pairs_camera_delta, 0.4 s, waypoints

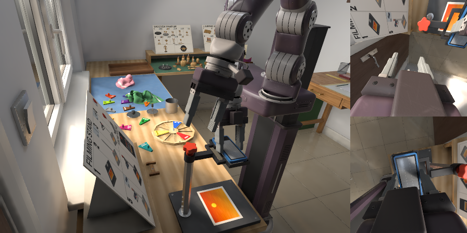R 167 93 703, 3 99 17, -95 8 -31, 58. L 61 15 547, -29 93 24, 93 22 30, 56. Base. Camera 688, 4 -88 -48

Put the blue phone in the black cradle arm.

R: position x=+0 y=+4 z=+3 rotation rx=-0.5 ry=+0.5 rz=+0.0 grip=-10 | L: position x=+0 y=+0 z=+1 rotation rx=+0.0 ry=+0.1 rz=-0.2 | base forward=+0 left=+0 turn_left=+0.0
